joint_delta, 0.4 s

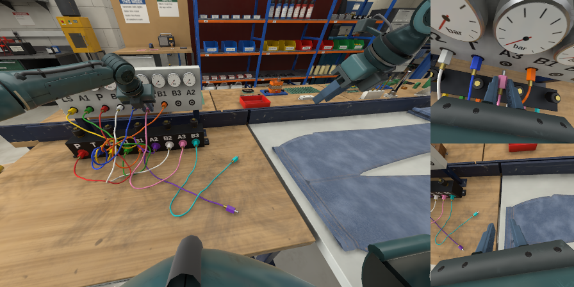R joints 117 78 -85 107 96 -88 16, 459 -372 301, 51 13 -85, 25 -97 1, 32. L joints 105 27 -102 67 81 -63 44, 694 181 195, 58 -1 -82, -1 -100 0, 18. Torso joints 337. Base. Camera 114 -13 456, 77 -11 -63, -15 -99 0

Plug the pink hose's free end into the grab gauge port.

L492485507462505508473482 B500500500
